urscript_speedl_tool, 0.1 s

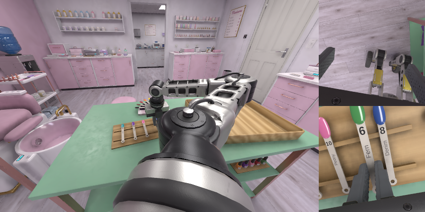R -16 378 450, -4 99 10, 96 0 29, 11. L -452 78 -243, 0 100 0, 25 0 97, 110. Base. Head -76 31. Camera 433, 0 52 86, 100 0 0

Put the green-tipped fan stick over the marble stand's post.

speedl(in_tool([0.225, 0.036, -0.140, -0.02, 0.01, 0.23]), a=5) # right
rq_move(255) # right
speedl(in_tool([0.000, 0.000, 0.000, 0.00, 0.00, 0.00]), a=5) # left
rq_move(0) # left
set_base([0.000, 0.000, 0.00])
set_head([0.00, 0.00])
